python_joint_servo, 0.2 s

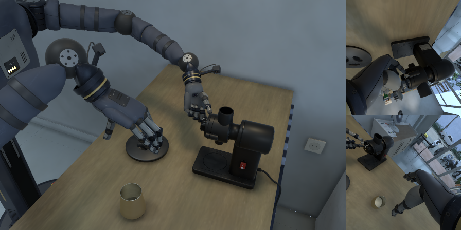R joints 77 52 -54 108 -119 92 -134, 569 -252 287, 0 0 -100, 100 0 0, 96, tips 15 -12 123, 21 106 124, 4 106 125, -13 107 122, -28 104 102. L joints 81 24 -98 55 -33 38 -67, 733 15 167, 41 -91 10, 3 12 99, 10, tips 15 -29 125, 15 -65 126, 6 -43 74, -10 -40 66, -21 -39 60. Torso joints 730. Base. Camera 730 -697 717, -12 78 -61, 99 16 1
right.servo_j([1.341, 0.915, -0.943, 1.884, -2.073, 1.604, -2.346])
right.gripper.move(0.096)
right.move_thumb(0.015, -0.012, 0.123)
right.move_index(0.021, 0.106, 0.124)
right.move_middle(0.004, 0.106, 0.125)
right.move_ring(-0.013, 0.107, 0.122)
right.move_little(-0.028, 0.104, 0.102)
left.servo_j([1.414, 0.412, -1.708, 0.953, -0.584, 0.663, -1.166])
left.gripper.move(0.010)
left.move_thumb(0.015, -0.029, 0.125)
left.move_index(0.015, -0.065, 0.126)
left.move_middle(0.006, -0.043, 0.074)
left.move_ring(-0.010, -0.040, 0.066)
left.move_little(-0.021, -0.039, 0.060)
torso.move(0.730)
base.move(0.000, 0.000, 0.000)

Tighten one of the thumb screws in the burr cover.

left.servo_j([1.414, 0.410, -1.709, 0.953, -0.585, 0.663, -1.165])
left.move_index(0.015, -0.065, 0.125)
left.move_ring(-0.010, -0.040, 0.065)
left.move_little(-0.021, -0.039, 0.059)
